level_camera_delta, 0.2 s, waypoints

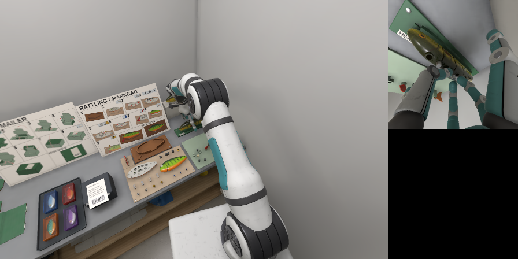R -3 727 732, 36 92 14, 84 -39 38, 17, tips 0 -16 147, 95 -31 141, 10 13 146, -10 14 146, -96 -31 142. Base. Camera 814, 0 76 65, 100 0 0

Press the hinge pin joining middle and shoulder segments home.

R501489501497498505499t500501500i514495490m500501500r500500501l485495489 B500500500
